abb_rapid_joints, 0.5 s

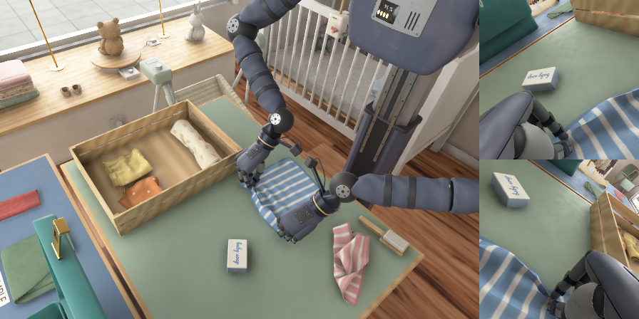R joints 34 36 -92 99 -5 -66 104, 409 -126 815, 1 7 -100, 98 -18 0, 0, tips 15 36 124, 17 50 125, 7 45 63, -10 42 56, -22 42 51. L joints 24 30 -72 90 3 -43 70, 443 51 815, -3 -21 -98, -98 19 -1, 0, tips 16 -34 125, 17 -49 125, 7 -45 63, -10 -43 56, -22 -42 51. Torso joints 878. Base. Camera 872 328 1604, -46 -51 -72, -76 65 3
T_ROB_R: MoveAbsJ [33.7,36.0,-92.1,99.0,-5.0,-66.3,104.4], vmax, fine, tool0;
T_ROB_R: g_MoveTo 0.0;
T_ROB_R: Set_thumb [15.1,35.9,124.4];
T_ROB_R: Set_index [16.9,50.0,125.2];
T_ROB_R: Set_middle [6.5,44.9,62.7];
T_ROB_R: Set_ring [-10.4,42.3,55.9];
T_ROB_R: Set_little [-21.9,41.6,51.0];
T_ROB_L: MoveAbsJ [24.0,29.6,-71.6,90.0,2.8,-42.8,70.4], vmax, fine, tool0;
T_ROB_L: g_MoveTo 0.0;
T_ROB_L: Set_thumb [16.2,-33.7,124.5];
T_ROB_L: Set_index [17.1,-48.5,124.7];
T_ROB_L: Set_middle [6.5,-44.9,62.8];
T_ROB_L: Set_ring [-9.7,-42.7,55.8];
T_ROB_L: Set_little [-21.7,-41.5,50.8];
Set_torso [877.7];
Set_base [0.0,0.0,0.0];

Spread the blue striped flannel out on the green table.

T_ROB_R: MoveAbsJ [33.7,36.5,-91.9,100.3,-4.9,-67.2,104.1], vmax, fine, tool0;
T_ROB_R: Set_thumb [16.1,53.4,118.9];
T_ROB_R: Set_index [19.9,33.5,117.7];
T_ROB_R: Set_middle [6.6,44.8,62.6];
T_ROB_R: Set_ring [-10.6,42.6,55.6];
T_ROB_R: Set_little [-21.3,41.1,51.6];
T_ROB_L: MoveAbsJ [23.7,30.2,-71.4,91.7,2.7,-44.0,70.4], vmax, fine, tool0;
T_ROB_L: g_MoveTo 0.4;
T_ROB_L: Set_thumb [16.6,-50.9,118.4];
T_ROB_L: Set_index [19.9,-33.1,117.9];
T_ROB_L: Set_middle [6.6,-44.6,62.9];
T_ROB_L: Set_ring [-9.8,-43.0,55.5];
T_ROB_L: Set_little [-21.3,-41.5,50.8];
Set_base [-0.1,0.0,0.0];
